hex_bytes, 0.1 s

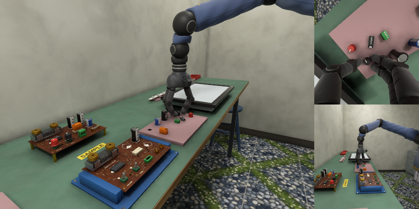R 92 280 770, 1 100 1, -94 1 -33, 24, tips 0 -24 176, 15 22 178, -15 22 178. Camera 311, 0 31 95, 100 1 0

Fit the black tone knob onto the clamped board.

800801800800800800E0480083A8048007C87FE8007D1801
